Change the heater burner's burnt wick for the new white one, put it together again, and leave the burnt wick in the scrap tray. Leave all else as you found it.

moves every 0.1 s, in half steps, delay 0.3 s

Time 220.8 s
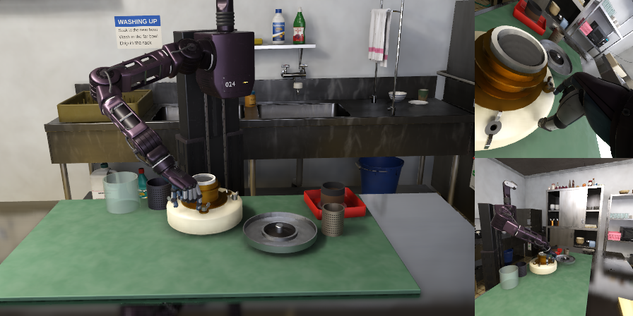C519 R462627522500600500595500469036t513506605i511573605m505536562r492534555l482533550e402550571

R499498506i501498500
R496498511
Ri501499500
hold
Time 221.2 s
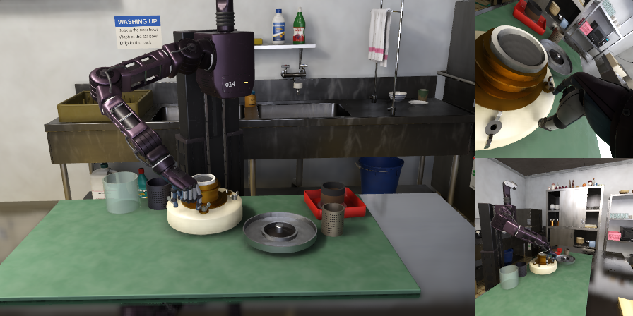C519 R462627522500600500595500469035t513506605i513571605m505536562r492534555l482533550e402550571

hold
R499498506i500499500
R498498509
R498498509i500499500
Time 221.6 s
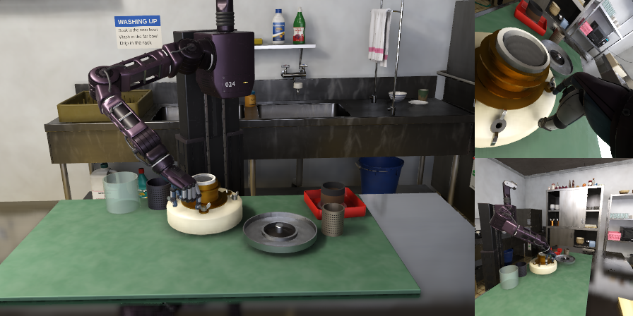C519 R462627523500600500595500469036t513506605i513572605m505536562r492534555l482533550e401549571

hold
Ri501499500
hold
hold
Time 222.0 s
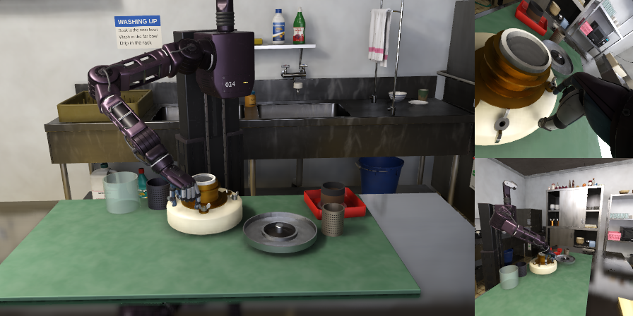C519 R461627524500600500595500469036t513506605i512573605m505536562r492534555l482533550e401549572

R501500506
R502500510
Ri501500501
R501498506
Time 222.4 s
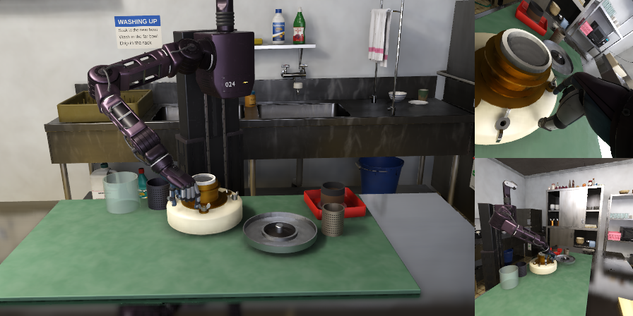C519 R461627524500600500595500469036t513506605i512573605m505536562r492534555l482533550e400549572

hold
hold
hold
R502492502i501499500
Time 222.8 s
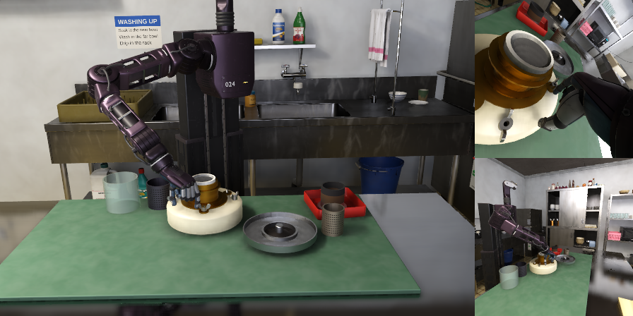C519 R461627525500600500595500469036t513506605i512573606m505536562r492534555l482533550e400548572

R502482502
R502474502
R501470504
R500468502
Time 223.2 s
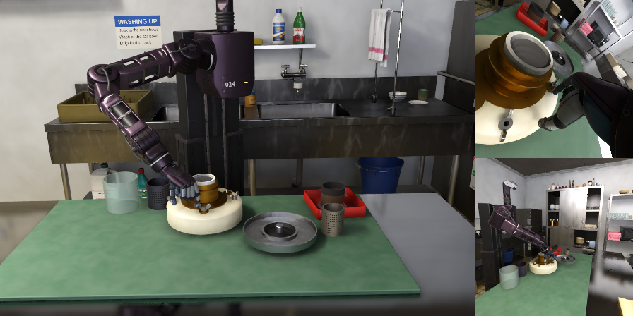C519 R461626525500600500595500469036t513506605i513573606m505536562r492534555l482533550e400548572

R502470502
R502480500i499501500
hold
R502498502
